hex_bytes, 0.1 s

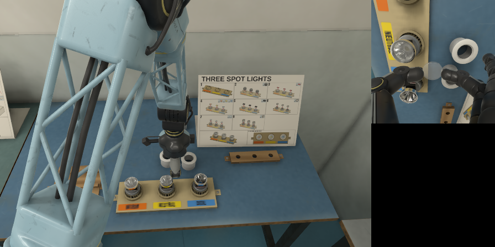R -21 781 545, 0 100 1, -6 -1 100, 31, tips 0 -29 158, 30 101 173, 0 25 161, -30 100 174. Base. Camera 873, 2 72 69, 100 -2 0

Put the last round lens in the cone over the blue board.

7147667E6800800800E56800800800800800800800800800800800800800800800
